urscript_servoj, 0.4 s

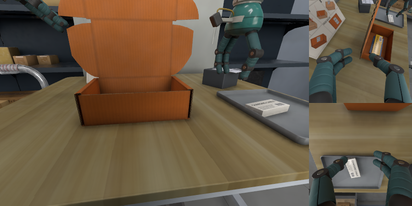R joints 96 72 -52 99 89 -99 43, 542 -259 115, 0 1 -100, 99 10 0, 62, tips 0 -40 146, 12 39 147, -12 39 147. L joints 90 65 -27 74 107 -84 49, 648 206 236, 20 -70 -68, -94 -32 5, 40, tips 0 29 146, 12 -28 146, -12 -28 146. Torso joints 337. Base. Head -6 22. Camera 182 -10 176, 92 -10 -37, -10 -99 0
servoj([1.6726, 1.2529, -0.9055, 1.7278, 1.5608, -1.7214, 0.7535]) # right
rq_move(131) # right
set_thumb([0.000, -0.040, 0.146]) # right
set_index([0.012, 0.039, 0.147]) # right
set_middle([-0.012, 0.039, 0.147]) # right
servoj([1.5758, 1.1276, -0.4635, 1.2915, 1.8673, -1.4615, 0.8531]) # left
rq_move(174) # left
set_thumb([0.000, 0.029, 0.146]) # left
set_index([0.012, -0.028, 0.146]) # left
set_middle([-0.012, -0.028, 0.146]) # left
set_torso([0.337])
set_base([0.000, 0.000, 0.0000])
set_head([-0.1037, 0.3829])

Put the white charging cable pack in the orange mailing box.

servoj([1.5197, 1.4981, -0.8903, 1.7948, 1.6111, -1.5894, 0.4484]) # right
servoj([1.5791, 1.1284, -0.4636, 1.2915, 1.8670, -1.4634, 0.8548]) # left
set_index([0.012, -0.029, 0.146]) # left
set_middle([-0.012, -0.029, 0.146]) # left
set_torso([0.336])
